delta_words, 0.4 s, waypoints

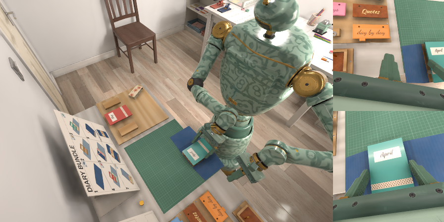R 171 832 414, -55 74 -39, -57 1 82, 89. L 272 780 248, -63 74 -23, -34 0 94, 0. Base. Camera 870, 0 79 62, 100 0 0

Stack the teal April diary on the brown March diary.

R down 11 away 1 close 6 L right 0 tipaway 0
